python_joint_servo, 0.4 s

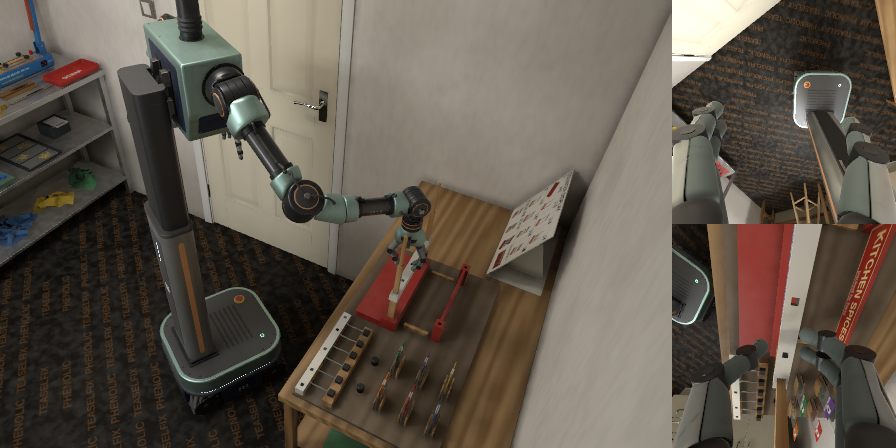R joints 6 54 71 53 -84 34, 423 -612 205, 2 -3 -100, 66 -75 4, 34, tips 0 -26 145, 12 25 146, -12 25 147. L joints -32 4 135 1 -103 89, 243 255 185, 0 4 -100, -5 -100 -4, 126, tips 0 75 145, 12 -74 147, -12 -74 147. Torso joints 916. Base. Camera -400 -1399 1329, 43 61 -66, 84 -54 5
right.servo_j([0.113, 0.949, 1.240, 0.923, -1.460, 0.588])
right.gripper.move(0.034)
right.move_thumb(0.000, -0.026, 0.145)
right.move_index(0.012, 0.025, 0.146)
right.move_middle(-0.012, 0.025, 0.147)
left.servo_j([-0.552, 0.066, 2.351, 0.013, -1.799, 1.560])
left.gripper.move(0.126)
left.move_thumb(0.000, 0.075, 0.145)
left.move_index(0.012, -0.074, 0.147)
left.move_middle(-0.012, -0.074, 0.147)
torso.move(0.916)
base.move(0.000, 0.000, 0.000)

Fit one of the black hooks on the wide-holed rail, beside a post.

right.servo_j([-0.071, 1.051, 1.398, 1.027, -1.399, 0.236])
right.move_middle(-0.012, 0.025, 0.146)
